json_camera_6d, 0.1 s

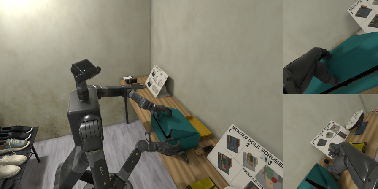R 210 296 1030, 71 -16 69, 70 33 -64, 31, tips 15 24 125, 21 70 126, 4 69 125, -13 70 122, -27 72 109. L 179 181 1262, 32 79 52, -91 42 -8, 86, tips 15 5 124, 21 -96 126, 4 -96 125, -12 -97 122, -27 -97 106. Base. Camera 1762, -2 -88 -48
{"right": {"position": [0.210, 0.296, 1.030], "rotation": [0.129, -0.929, -0.346, 0.696, 0.333, -0.637], "gripper": 0.031, "thumb": [0.015, 0.024, 0.125], "index": [0.021, 0.070, 0.126], "middle": [0.004, 0.069, 0.125], "ring": [-0.013, 0.070, 0.122], "little": [-0.027, 0.072, 0.109]}, "left": {"position": [0.179, 0.181, 1.262], "rotation": [0.281, 0.447, -0.849, -0.906, 0.417, -0.080], "gripper": 0.086, "thumb": [0.015, 0.005, 0.124], "index": [0.021, -0.096, 0.126], "middle": [0.004, -0.096, 0.125], "ring": [-0.012, -0.097, 0.122], "little": [-0.027, -0.097, 0.106]}, "base": [0.000, 0.000, 0.000]}

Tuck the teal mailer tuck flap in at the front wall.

{"right": {"position": [0.210, 0.296, 1.031], "rotation": [0.128, -0.930, -0.345, 0.695, 0.332, -0.638], "gripper": 0.030, "thumb": [0.016, 0.023, 0.124], "index": [0.021, 0.070, 0.126], "middle": [0.004, 0.070, 0.125], "ring": [-0.013, 0.070, 0.122], "little": [-0.027, 0.072, 0.109]}, "left": {"position": [0.180, 0.182, 1.264], "rotation": [0.281, 0.448, -0.848, -0.907, 0.412, -0.083], "gripper": 0.070, "thumb": [0.014, -0.005, 0.126], "index": [0.022, -0.095, 0.126], "middle": [0.005, -0.096, 0.126], "ring": [-0.012, -0.097, 0.122], "little": [-0.027, -0.096, 0.107]}, "base": [0.000, 0.000, 0.000]}
